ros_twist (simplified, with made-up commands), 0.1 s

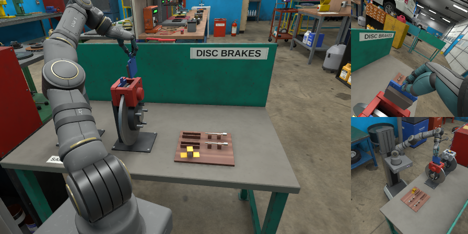R 535 212 1148, 35 1 -94, 25 -96 8, 0, tips 13 33 104, 18 44 106, 5 45 105. Base. Camera -165 -263 1350, 79 34 -50, 38 -92 -3

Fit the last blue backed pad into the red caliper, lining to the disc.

twist: {linear: {x: -0.015, y: 0.053, z: -0.052}, angular: {x: 0.00, y: 0.00, z: 0.00}}
gripper: {position: 0.000}
thumb: {thumb_x: 0.000, thumb_y: 0.000, thumb_z: 0.000}
index: {index_x: 0.000, index_y: 0.000, index_z: 0.000}
middle: {middle_x: 0.000, middle_y: 0.000, middle_z: 0.000}
cmd_vel: {linear: {x: 0.000, y: 0.000}, angular: {z: 0.00}}
